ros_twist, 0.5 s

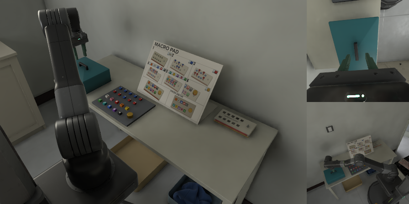R 444 629 176, 0 0 -100, -100 -2 0, 46. Base. Camera -124 -475 759, 57 54 -62, 68 -73 -1

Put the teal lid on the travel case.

twist: {linear: {x: -0.042, y: -0.070, z: 0.066}, angular: {x: 0.00, y: 0.00, z: 0.00}}
gripper: {position: 0.060}
cmd_vel: {linear: {x: 0.000, y: 0.000}, angular: {z: 0.000}}
